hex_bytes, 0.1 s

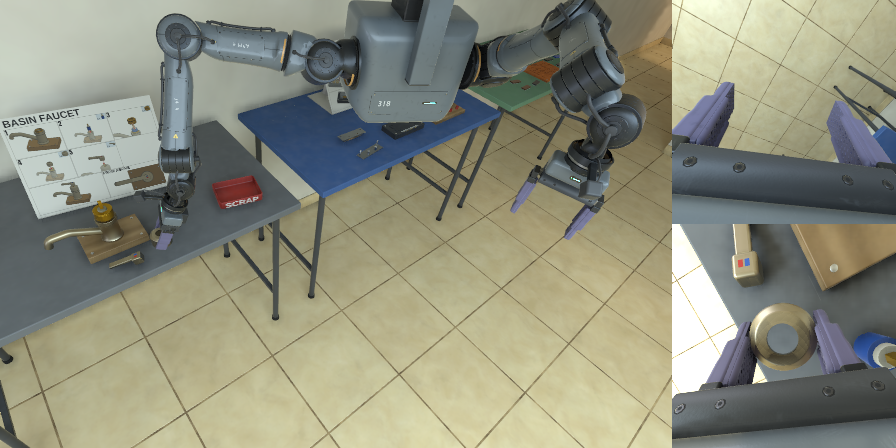R -416 939 813, -39 91 -15, -36 0 93, 57. L 448 499 548, -8 100 -2, -85 -6 52, 94. Base. Camera 993, 8 71 70, 99 -11 0

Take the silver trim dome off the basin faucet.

7CB8018778008008007FA800800800800800800000800800800
